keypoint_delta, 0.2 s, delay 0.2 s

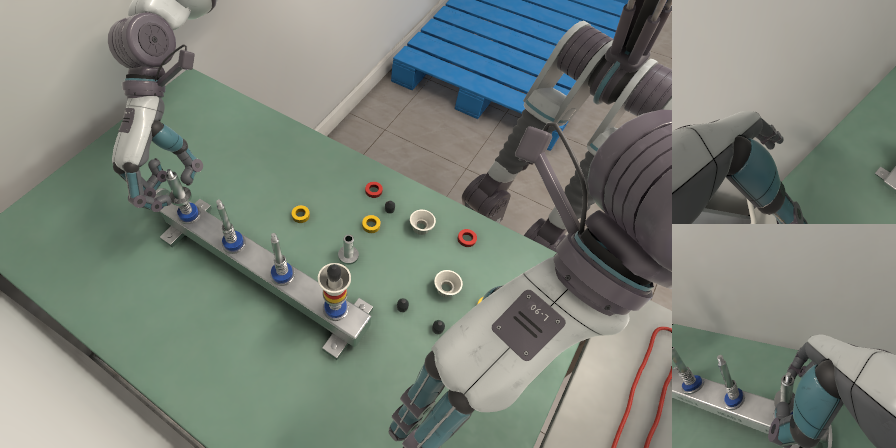R -284 673 510, 38 89 -27, -57 -1 -82, 20, tips 24 28 133, 26 83 135, 9 54 84. L 112 472 132, 0 100 0, 77 0 64, 119, tips 21 13 152, 30 -130 154, 6 -130 154. Base. Camera 794, -1 83 55, 100 2 0

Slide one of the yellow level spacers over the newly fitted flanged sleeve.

R498466507505499507494500492t499495502i498509500m500500508 L500500500 B500500500
